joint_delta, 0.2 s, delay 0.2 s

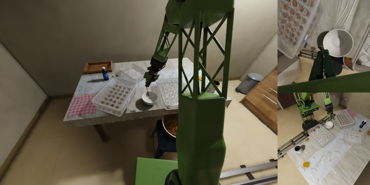R joints -11 29 122 31 32 -50, 682 185 189, -4 28 -96, 54 -80 -25, 7. Torso joints 587. Base. Camera 22 201 762, 71 5 -70, 8 -100 0

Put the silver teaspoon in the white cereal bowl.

R481540438292553821493 B500500500
